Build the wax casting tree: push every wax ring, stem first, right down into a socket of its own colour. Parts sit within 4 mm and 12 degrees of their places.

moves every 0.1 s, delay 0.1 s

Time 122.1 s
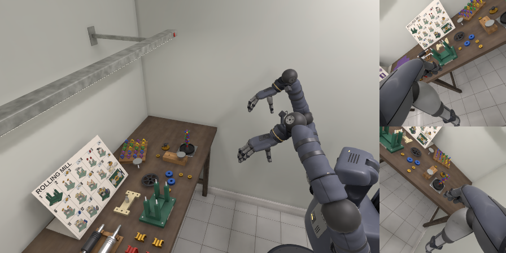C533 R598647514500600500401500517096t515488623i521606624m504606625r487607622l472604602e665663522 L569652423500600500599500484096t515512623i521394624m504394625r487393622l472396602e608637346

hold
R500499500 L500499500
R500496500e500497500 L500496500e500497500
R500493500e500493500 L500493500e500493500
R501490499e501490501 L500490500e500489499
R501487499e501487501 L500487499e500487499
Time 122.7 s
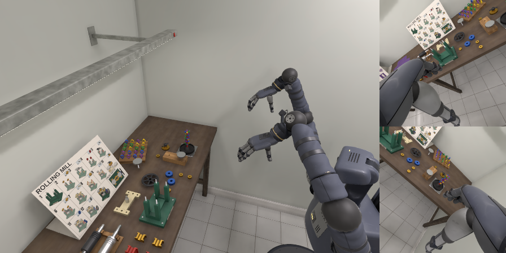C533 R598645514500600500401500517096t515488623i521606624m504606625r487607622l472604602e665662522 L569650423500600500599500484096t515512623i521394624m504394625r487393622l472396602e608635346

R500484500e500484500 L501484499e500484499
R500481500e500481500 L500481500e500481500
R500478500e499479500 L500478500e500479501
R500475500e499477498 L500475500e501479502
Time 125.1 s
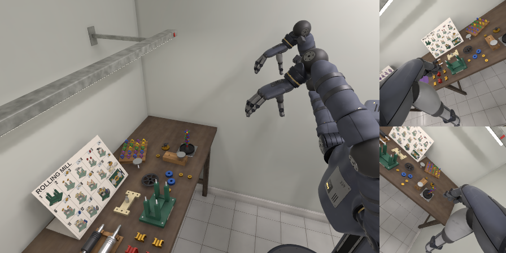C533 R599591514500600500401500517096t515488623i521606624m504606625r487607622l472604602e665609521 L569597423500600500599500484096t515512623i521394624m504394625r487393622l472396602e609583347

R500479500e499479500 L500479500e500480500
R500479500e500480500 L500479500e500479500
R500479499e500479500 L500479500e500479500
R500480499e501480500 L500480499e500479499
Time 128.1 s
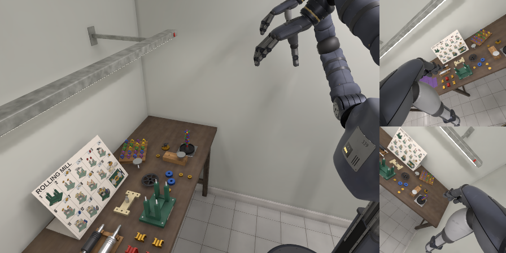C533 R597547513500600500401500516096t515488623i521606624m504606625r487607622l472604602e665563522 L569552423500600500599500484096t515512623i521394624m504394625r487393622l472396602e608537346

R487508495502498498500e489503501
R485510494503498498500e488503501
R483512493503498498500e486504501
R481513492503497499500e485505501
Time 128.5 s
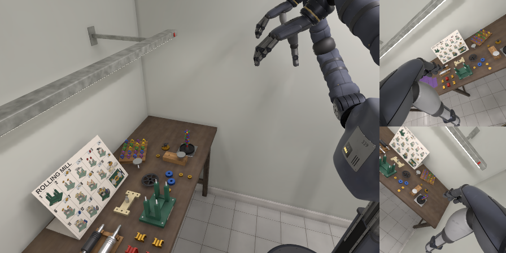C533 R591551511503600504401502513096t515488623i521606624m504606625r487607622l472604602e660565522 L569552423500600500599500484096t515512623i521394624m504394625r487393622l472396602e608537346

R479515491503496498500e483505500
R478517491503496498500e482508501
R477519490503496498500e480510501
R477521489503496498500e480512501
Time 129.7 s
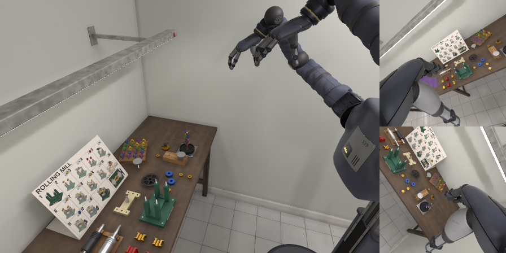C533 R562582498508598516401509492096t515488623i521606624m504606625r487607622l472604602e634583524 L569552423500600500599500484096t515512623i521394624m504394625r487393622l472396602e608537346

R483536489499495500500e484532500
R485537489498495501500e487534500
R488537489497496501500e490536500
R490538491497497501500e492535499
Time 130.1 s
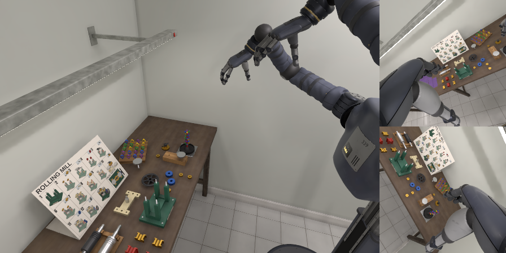C533 R554597493506599515402508484096t515488623i521606624m504606625r487607622l472604602e628597524 L569552423500600500599500484096t515512623i521394624m504394625r487393622l472396602e608537346

R491537493497498501500e495537499 Le501501501
R494537494496498501500e496538497
R496537495496499501500e501538498
R498537497496500501500e505539498
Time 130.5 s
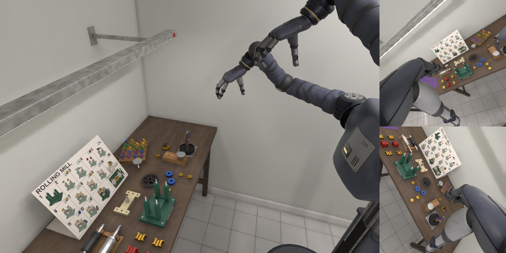C533 R550614489504599510402506480096t515488623i521606624m504606625r487607622l472604602e625613523 L569552423500600500599500484096t515512623i521394624m504394625r487393622l472396602e608537346

R500536500496501501500e507538497
R502535502496502501500e510537497
R504534503496503501500e512536496
R506533505496504501500e515534496
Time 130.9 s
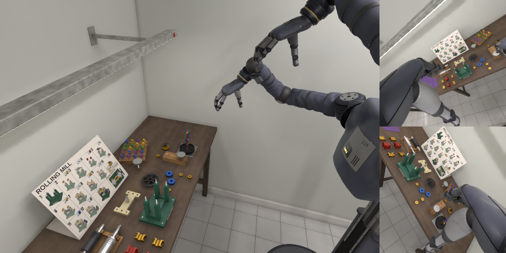C533 R550630489502600504402503481096t515488623i521606624m504606625r487607622l472604602e628629522 L569552423500600500599500484096t515512623i521394624m504394625r487393622l472396602e608537346

R507531507497504501500e517532496
R509530508498504501500e518530495
R510529510498505501500e520528495
R512528511498506501500e522525495
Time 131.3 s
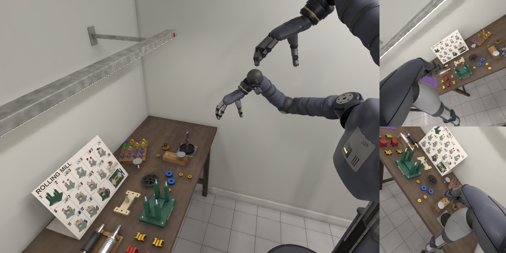C533 R553644492500600499401500487096t515488623i521606624m504606625r487607622l472604602e635644520 L569552423500600500599500484096t515512623i521394624m504394625r487393622l472396602e608537346

R513526512499506500500e522523495
R514524512500506500500e522520495
R514522512500506500500e522518495
R514521513500506500500e522515496
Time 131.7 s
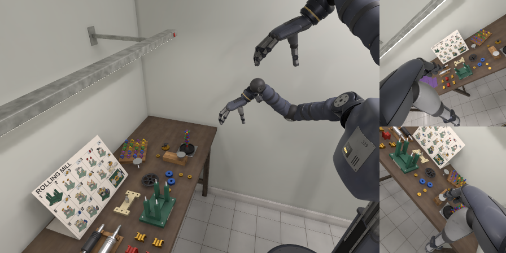C533 R558655497499600497400499496096t515488623i521606624m504606625r487607622l472604602e645654518 L569552423500600500599500484096t515512623i521394624m504394625r487393622l472396602e608537346

R515519513501505500500e521513496
R515517512501505499500e520512496
R514515511501505499500e518509496
R513513511501505499500e517508496
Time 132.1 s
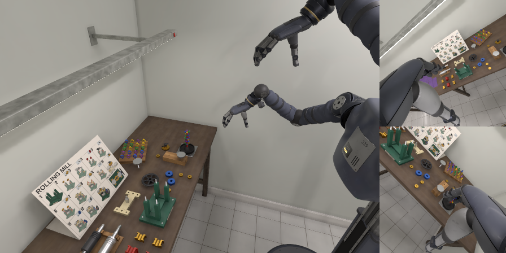C533 R565664502499600497400499505096t515488623i521606624m504606625r487607622l472604602e655660516 L569552423500600500599500484096t515512623i521394624m504394625r487393622l472396602e608537346

R512511510501504499500e516506497
R511509508501503500500e514505498
R510508507502503500500e512504498
R508506506501503499500e509503498
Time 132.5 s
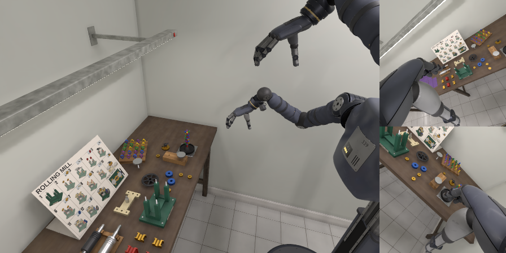C533 R570669507499600498401499511096t515488623i521606624m504606625r487607622l472604602e662663515 L569552423500600500599500484096t515512623i521394624m504394625r487393622l472396602e608537346

R506504505501502499500e506502499
R504503503
R502502501
hold
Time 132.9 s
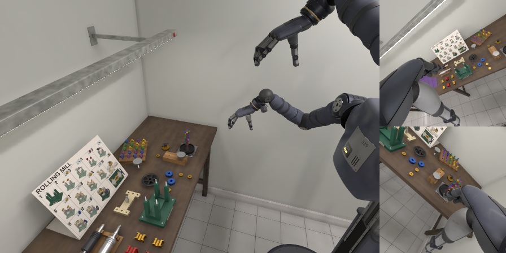C533 R573671509500600500401500514096t515488623i521606624m504606625r487607622l472604602e665664514 L569552423500600500599500484096t515512623i521394624m504394625r487393622l472396602e608537346

R500500500
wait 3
L499501500
L498503500500501499500
L497507500499502499500
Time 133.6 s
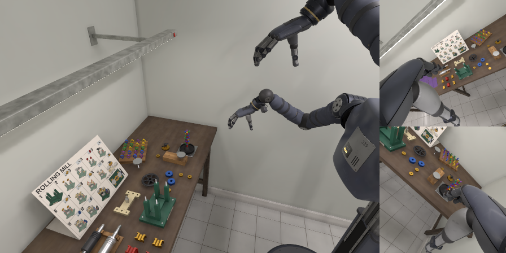C533 R573671509500600500401500514096t515488623i521606624m504606625r487607622l472604602e665664514 L569552423500600500599500483096t515512623i521394624m504394625r487393622l472396602e608537346

L495510500499503498500e489506498
L494514501499504497500e484509498
R500500500 L492517501499505497500e482512497
L491520501498506497500e480514496
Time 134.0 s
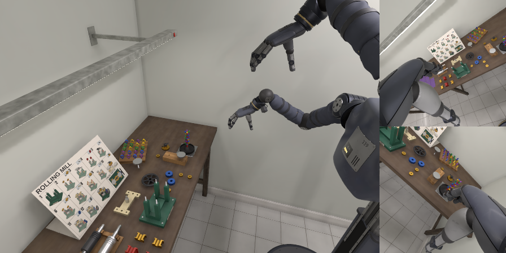C533 R573671509500600500401500514096t515488623i521606624m504606625r487607622l472604602e665664514 L567557423504600498598496478096t515512623i521394624m504394625r487393622l472396602e604540346

L491523500498507496500e477517496
L491525500499508495500e476520495
L490528500500509495500e474524494
L490529500500509495500e473527493
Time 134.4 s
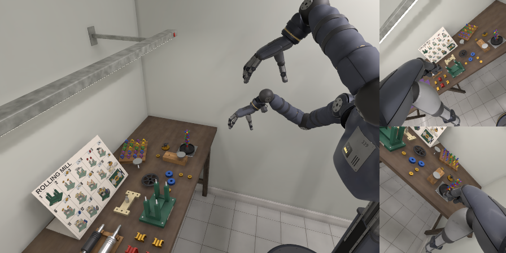C533 R573671509500600500401500514096t515488623i521606624m504606625r487607622l472604602e665664514 L563568424509599496594490468096t515512623i521394624m504394625r487393622l472396602e594547344

L490531499500510495500e473530493
L490533498501510495500e473534492
L490534497502510496500e473539491
L490534496503510496500e474542490
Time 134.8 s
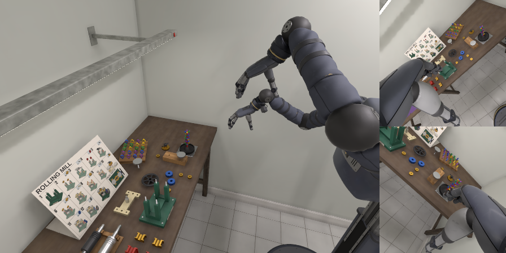C533 R573671509500600500401500514096t515488623i521606624m504606625r487607622l472604602e665664514 L559582423516599495587483454096t515512623i521394624m504394625r487393622l472396602e582560341

L490535494504509496500e476545489
L491536493505508496500e479548488
L491536491505508497500e483551486
L491536489506507498500e486554487
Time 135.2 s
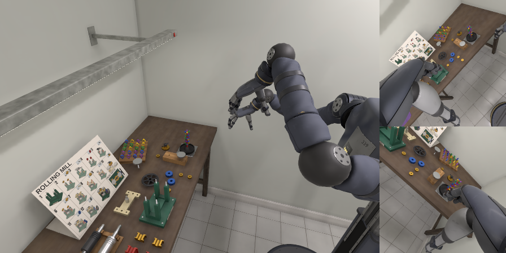C533 R573671509500600500401500514096t515488623i521606624m504606625r487607622l472604602e665664514 L555597421521598498579482442096t515512623i521394624m504394625r487393622l472396602e572579336

L491537488506506498500e490556486
L491537486507505498500e495555484
Re499500500 L491537483507503499500e500555482
L491537480506501500500e504554483
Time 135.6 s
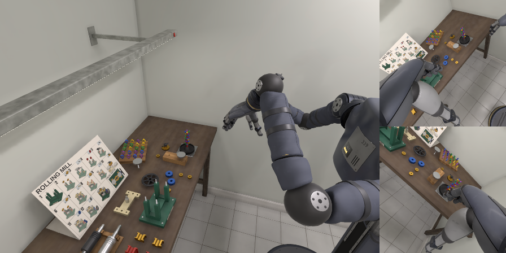C533 R573671509500600500401500514096t515488623i521606624m504606625r487607622l472604602e665664514 L551614416524597506573486433096t515512623i521394624m504394625r487393622l472396602e567603330

L492537478505500501500e509554482
L493537476505499501500e513551482
L494537474504498502500e518551480
L495537472503497503500e521547481
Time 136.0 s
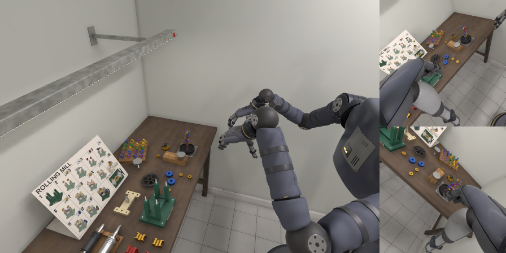C533 R573671509500600500401500514096t515488623i521606624m504606625r487607622l472604602e665664514 L547630406522596514574493433096t515512623i521394624m504394625r487393622l472396602e571627322

L497535471502496503500e524543480
L498535469501495503500e527540480
L500534468500495503500e529536481
L502532467499494503500e530531482
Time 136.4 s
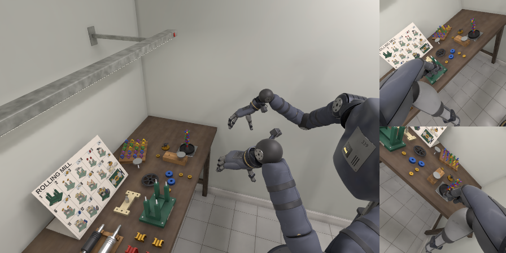C533 R573671509500600500401500514096t515488623i521606624m504606625r487607622l472604602e665664514 L545645393516597519578499438096t515512623i521394624m504394625r487393622l472396602e582646313

L503530467498494503500e530527482
L505527468496495503500e530523483
L506525468495495503500e529519484
L507523469495495503500e529516484
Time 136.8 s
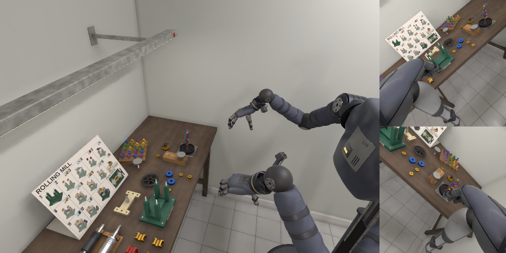C533 R573671509500600500401500514096t515488623i521606624m504606625r487607622l472604602e665664514 L547658378510598516583501445096t515512623i521394624m504394625r487393622l472396602e595659305

L507520471495495503500e527513485
L507517473495496503500e525510487
L508515475495497503500e523508489
L508513478495497502500e521506490
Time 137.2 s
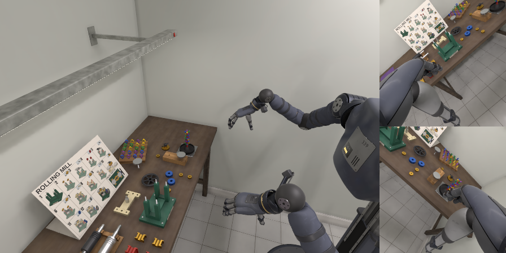C533 R573671509500600500401500514096t515488623i521606624m504606625r487607622l472604602e665664514 L549667366504599510587501451096t515512623i521394624m504394625r487393622l472396602e607665298

L507511481495497502500e518504491
L506509484495498502500e515503492
L506507486496498501500e512502494
L504505489497499501500e510501495
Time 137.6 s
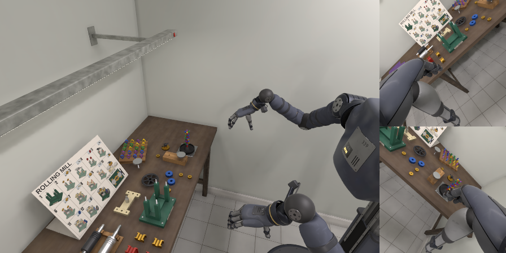C533 R573671509500600500401500514096t515488623i521606624m504606625r487607622l472604602e665664514 L552671357501600503589501454096t515512623i521394624m504394625r487393622l472396602e616667294

L503503492498499501500e507500496
L502502495e504500498
L501501498499500500500
hold
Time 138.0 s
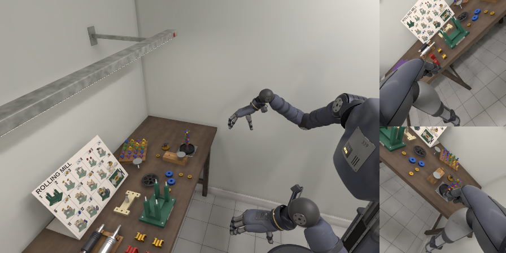C533 R573671509500600500401500514096t515488623i521606624m504606625r487607622l472604602e665664514 L553673354500600500589500455096t515512623i521394624m504394625r487393622l472396602e619667292

hold
B501500500
B505500501
B513500503
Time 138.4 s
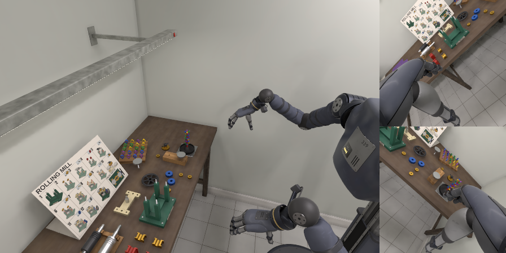C533 R573671509500600500401500514096t515488623i521606624m504606625r487607622l472604602e665664514 L553673354500600500589500455096t515512623i521394624m504394625r487393622l472396602e619667292

B522500504
B530500506
B537500508
B544500509
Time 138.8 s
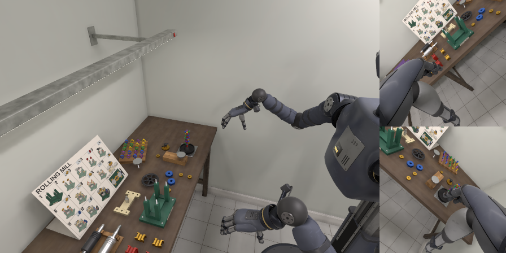C533 R561671510500600500401500513096t515488623i521606624m504606625r487607622l472604602e655664515 L544672354500600500590500456096t515512623i521394624m504394625r487393622l472396602e612667293

B551501510
B556501511
B561501511
B565501511
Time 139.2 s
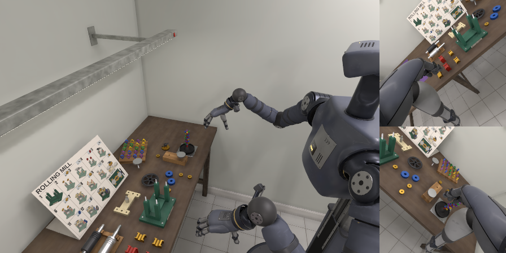C533 R535671509500600500400500509096t515488623i521606624m504606625r487607622l472604602e630664518 L523672353500600500591500459096t515512623i521394624m504394625r487393622l472396602e594667294

L499500500 B568501512
B569501512
B570501513
B570501513
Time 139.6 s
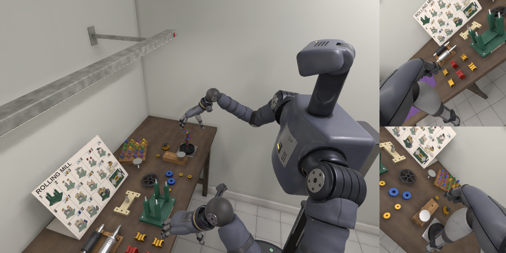C533 R501671508500600500400500505096t515488623i521606624m504606625r487607622l472604602e597664520 L494673352500600500593500463096t515512623i521394624m504394625r487393622l472396602e568667295

B569501512
B567501512
B564501512
B560501511
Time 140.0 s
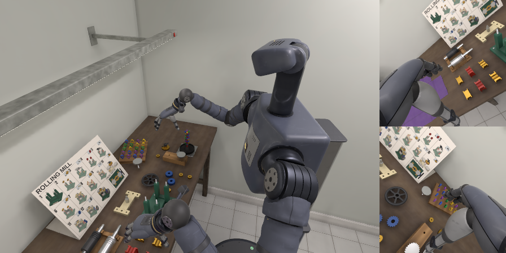C533 R467671505500600500400500501096t515488623i521606624m504606625r487607622l472604602e562664521 L466673349500600500594500466096t515512623i521394624m504394625r487393622l472396602e542667295

B555500510
B549500508
B543500508
B536500508
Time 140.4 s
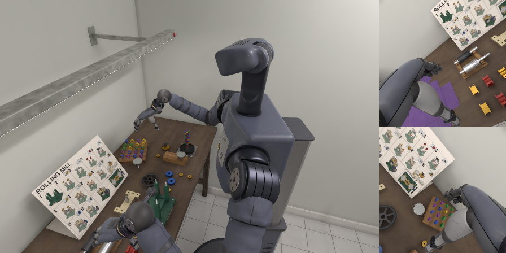C533 R440672503500600500400500499096t515488623i521606624m504606625r487607622l472604602e534664521 L444673346500600500595500469096t515512623i521394624m504394625r487393622l472396602e521667295

B528500506
B519500505
B511500503
hold
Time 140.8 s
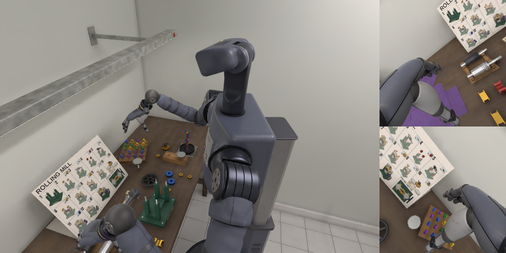C533 R428672501501600500400501497096t515488623i521606624m504606625r487607622l472604602e519664521 L434673344500600500596500470096t515512623i521394624m504394625r487393622l472396602e510667294

hold
hold
hold
hold
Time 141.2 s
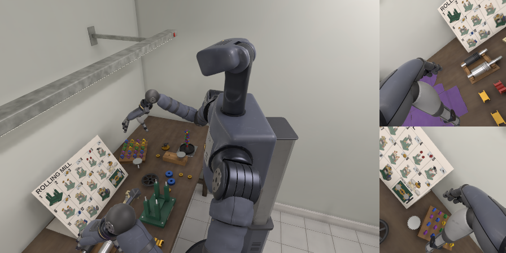C533 R428671501500600500400500497096t515488623i521606624m504606625r487607622l472604602e518664521 L435672344500600500596500471096t515512623i521394624m504394625r487393622l472396602e510667294

hold
Rm500497500
Ri498500500m500480498r500487501l500497502
Ri496500500m501453483r500460494l502476507
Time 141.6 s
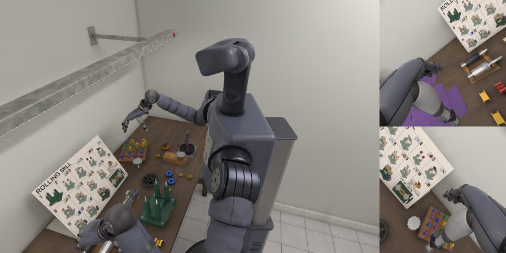C533 R428671501500600500400500497096t515488623i521606624m504604625r487606622l472604602e518664521 L435673344500600500596500471096t515512623i521394624m504394625r487393622l472396602e510667294

Ri495500500m502444459r502439468l506444494
Rm502460454r503449451l507439465
Ri498500500m501484467r502475453l504462454
Rr501495474l501490464
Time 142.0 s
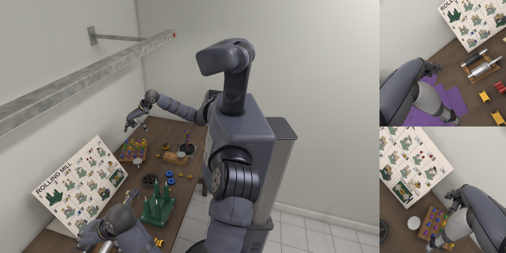C533 R428671501500600500400500497072t515488623i516604624m506544582r490541583l478540585e518664521 L435673344500600500596500471096t515512623i521394624m504394625r487393622l472396602e510667294

Rm500500496l500501488
Rt500501500i500498500r500500497l501501495
R496505504501499500500t500510501i500490501
R490512508502498499500t500513501i500488501
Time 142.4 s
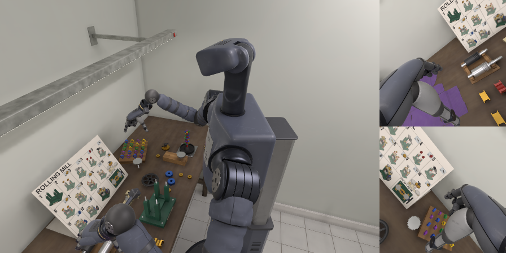C533 R428671501500600500400500497070t515489623i516603624m506544575r490540566l479539561e518664521 L435672344500600500596500471096t515512623i521394624m504394625r487393622l472396602e510667294

R486520512504497498500t500515501i500485501
R483525515505496498500t500513500i500486500
R482527516505495498500t500513500i500487500
R482527515505495498500t500513500i500488500
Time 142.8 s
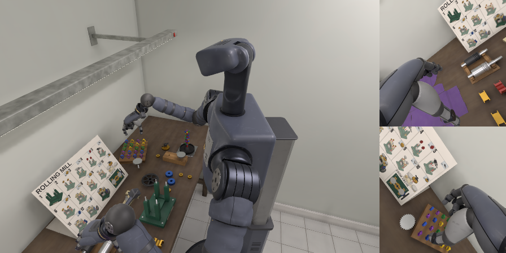C533 R421681507503600506400504492043t515506624i516585625m506544575r490540566l479539560e516664521 L435672344500600500596500471096t515512623i521394624m504394625r487393622l472396602e510667294

R482526515505495498500t500512500i500488500
R482526515506495498500t500510500i500489500
R481525516506495498500t500509500i500496500
R481525516506495498500t500499500i500498500
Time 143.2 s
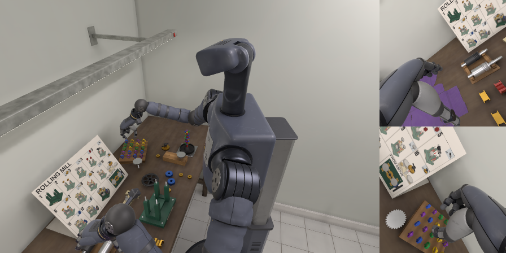C533 R413692514506599515402508484022t515520624i516571625m506544575r490540566l479539560e511663520 L435672344500600500596500471096t515512623i521394624m504394625r487393622l472396602e510667294

R481525516506495498500t501509498i501489497m500500498r500501499l500500498
R481525515506495498500t500503500i499497500m500500499r500501500l500500499
R481524514505495498500t501512498i501491498m500500499r500500499l500500499
R481524514506495497500t499497501i499505502r500500501
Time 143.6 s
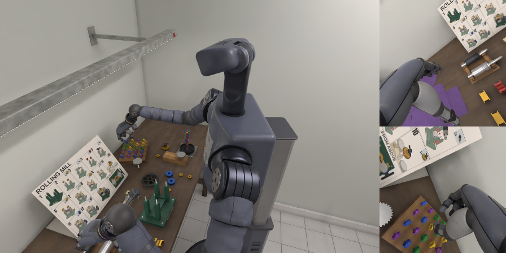C533 R405703521509597524403514478013t516527624i516565624m506544573r490540565l479539559e503663517 L435672344500600500596500471096t515512623i521394624m504394625r487393622l472396602e510667294

R482525514506494497500t499498501i499503501m500500501l500500501
R482525514506494498500
R483525514506495498500
R484525514506495498500
